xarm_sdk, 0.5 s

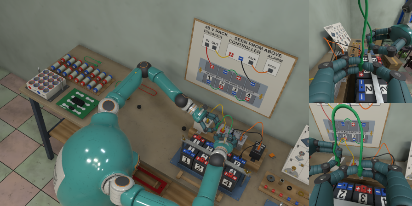R 637 -37 275, 58 75 -31, 80 -59 7, 3, tips 0 -12 129, 12 7 130, -12 9 130. L 606 26 261, 66 -70 -28, -73 -69 0, 4, tips 0 12 130, 12 -8 131, -12 -10 132. Base. Camera -16 -955 1603, 19 66 -73, 97 -22 5
right.set_servo_cartesian([637.3, -37.0, 274.9, 167.3, -71.7, 65.7])
right.set_gripper_position(20)
right.move_thumb(0.0, -12.3, 128.5)
right.move_index(11.5, 6.9, 130.0)
right.move_middle(-11.5, 8.6, 130.3)
left.set_servo_cartesian([606.3, 25.7, 261.4, 179.6, -73.6, -46.2])
left.set_gripper_position(26)
left.move_thumb(0.0, 12.0, 130.2)
left.move_index(11.5, -7.9, 131.4)
left.move_middle(-11.5, -10.2, 131.6)
base.move(0.0, 0.0, 0.0)

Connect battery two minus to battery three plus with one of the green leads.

right.set_servo_cartesian([660.4, -28.8, 194.7, 164.8, -70.4, 72.6])
right.set_gripper_position(0)
right.move_thumb(0.0, 9.5, 112.0)
right.move_index(11.5, -11.7, 117.7)
right.move_middle(-11.5, -11.5, 116.9)
left.set_servo_cartesian([600.6, 14.6, 191.9, 178.4, -73.8, -43.9])
left.set_gripper_position(0)
left.move_thumb(0.0, -6.2, 117.1)
left.move_index(11.5, 7.0, 121.4)
left.move_middle(-11.5, 6.7, 121.5)
base.move(-0.1, 0.1, 0.0)
